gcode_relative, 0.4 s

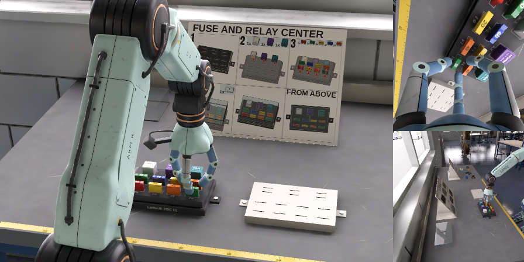R 462 28 65, -2 1 -100, 99 13 -2, 32, tips 0 -23 147, 23 12 147, -20 11 146. Base. Camera -665 -417 844, 82 31 -47, 34 -94 -3

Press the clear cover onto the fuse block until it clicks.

G91 G1 X-0.2 Y-0.1 Z39.3 A0.0 B0.0 C0.0 S30.8
M100 (index) -4.8 -2.6 -0.2
